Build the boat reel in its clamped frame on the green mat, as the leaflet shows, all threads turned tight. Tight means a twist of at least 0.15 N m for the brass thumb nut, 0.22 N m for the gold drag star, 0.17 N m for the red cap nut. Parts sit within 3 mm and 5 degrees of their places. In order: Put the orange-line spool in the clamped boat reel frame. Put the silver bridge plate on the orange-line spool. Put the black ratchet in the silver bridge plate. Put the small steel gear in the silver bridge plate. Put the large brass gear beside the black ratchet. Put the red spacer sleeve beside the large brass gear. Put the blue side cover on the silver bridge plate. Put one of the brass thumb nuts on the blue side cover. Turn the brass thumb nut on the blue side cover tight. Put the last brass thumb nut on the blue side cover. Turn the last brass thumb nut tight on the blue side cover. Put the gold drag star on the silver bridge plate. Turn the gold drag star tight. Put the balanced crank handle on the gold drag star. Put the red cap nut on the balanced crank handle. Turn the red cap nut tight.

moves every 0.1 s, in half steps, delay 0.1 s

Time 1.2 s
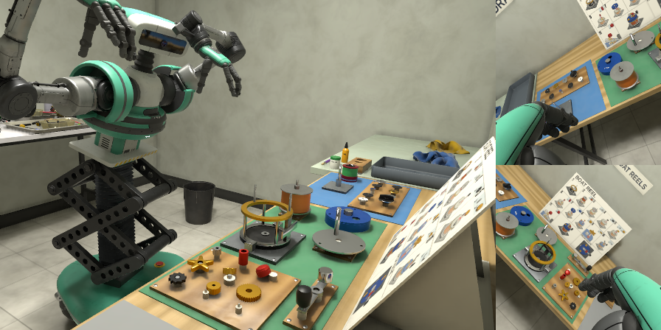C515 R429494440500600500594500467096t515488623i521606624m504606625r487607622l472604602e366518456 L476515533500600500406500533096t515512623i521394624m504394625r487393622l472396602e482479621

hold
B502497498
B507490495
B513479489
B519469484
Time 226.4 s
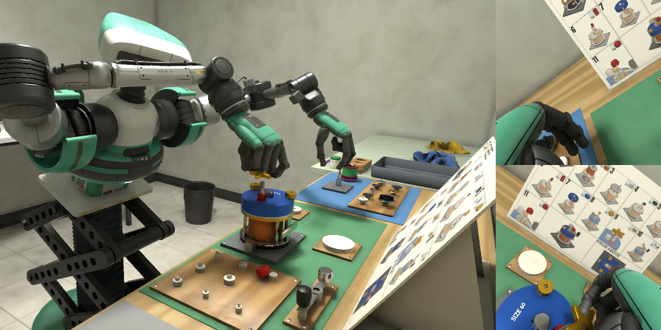C515 R510552426504599510584502446009t518530606i518562608m506546563r490543556l478542551e411509392 L558554483501600499411501545029t515476624i524431625m506431625r490460566l478460559e512520576

R500504500501500498500
hold
hold
R498504506504500500500
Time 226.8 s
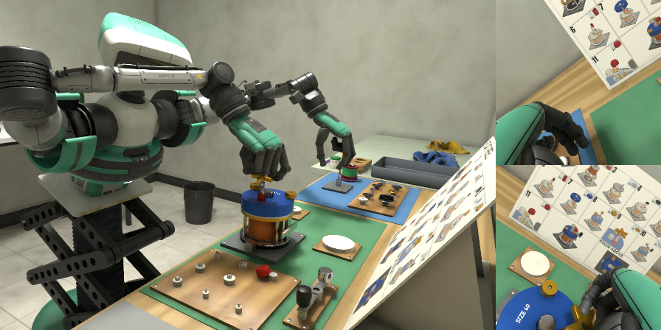C515 R510553426505599511584502446009t518530606i518562608m506546563r490543556l478542551e412509392 L558554483501600499411501545029t515476624i524431625m506431625r490460566l478460559e512520576

R495508509507500498500
R496508505505500498500
R499508497
R501508498
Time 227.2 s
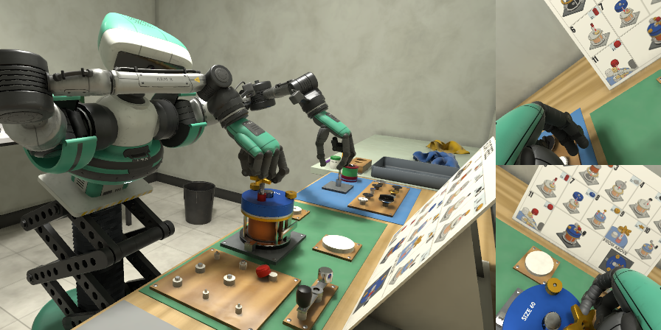C515 R510555427506599514584503446009t518530606i518562608m506546563r490543556l478542551e412511391 L558554483500600499411501545029t515476624i524431625m506431625r490460566l478460559e512520576

R500508500
R500508500
hold
hold
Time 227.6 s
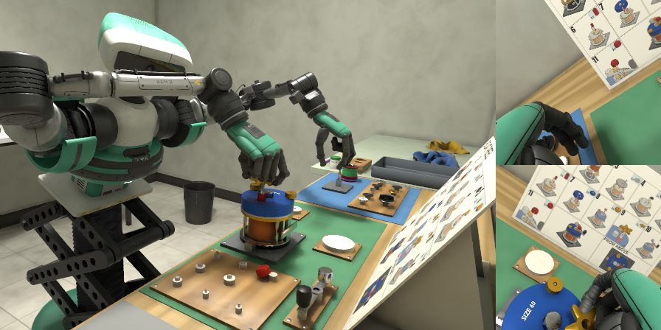C515 R510556427506599514584502446009t518530606i518562608m506546563r490543556l478542551e412511391 L558554483500600499411501545029t515476624i524431625m506431625r490460566l478460559e512520576

hold
hold
hold
R497508501
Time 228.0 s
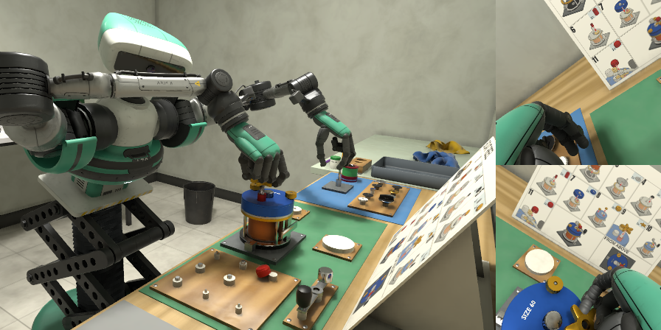C515 R510556427506599514584503446009t518531606i518563608m506546563r490543556l478542551e412511391 L558554483500600499411501545029t515476624i524431625m506431625r490460566l478460559e512520576

R497518501
R499522502
R499520502t500501499i500495498
Rt500501500i500498500
